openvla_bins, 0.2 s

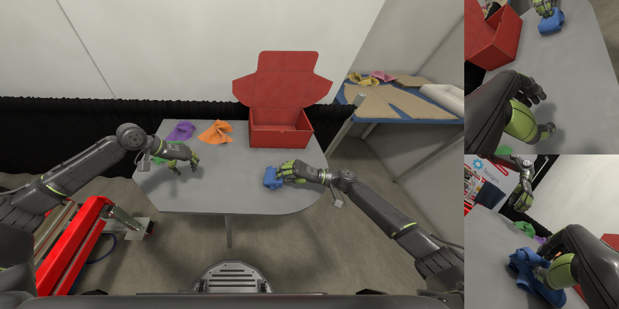R 198 97 635, -68 31 66, -66 -64 -39, 6, tips 16 39 123, 22 60 126, 4 60 125, -12 55 122, -28 57 109. L -177 61 593, 0 67 74, -93 28 -25, 41, tips 15 -19 124, 21 -75 125, 4 -75 125, -13 -75 122, -28 -77 109. Base. Head 0 48. Camera 1361, 0 -67 -74

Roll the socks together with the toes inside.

129 129 129 130 127 129 0 128 128 128 128 128 128 128 128 128 128 128 128 128 128 128 128 128 128 128 128 128 109 128 128 128 128 128 128 128 128 128 128 128 128 128 128 128 128 128 128 128 128
